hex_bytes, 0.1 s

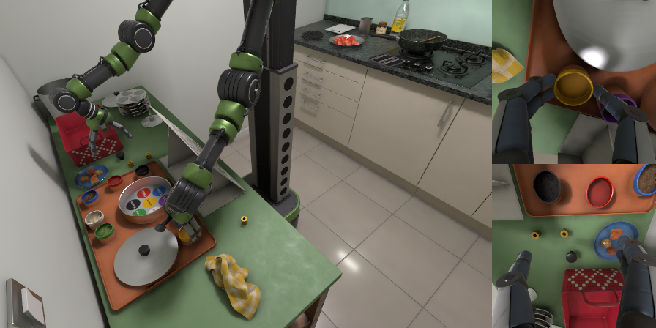R -587 615 838, 0 100 0, -76 0 -65, 126, tips 0 -75 146, 12 74 147, -12 74 147. L -241 721 478, 0 100 0, -78 0 62, 53, tips 0 36 146, 12 -34 147, -12 -35 147. Base. Camera 1627, -4 67 74, 100 6 0

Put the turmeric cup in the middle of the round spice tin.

8008008008008008000008008008008008008008008008007FE8017B3800800800B7E8007C97F380082A7F38008277F3800800800
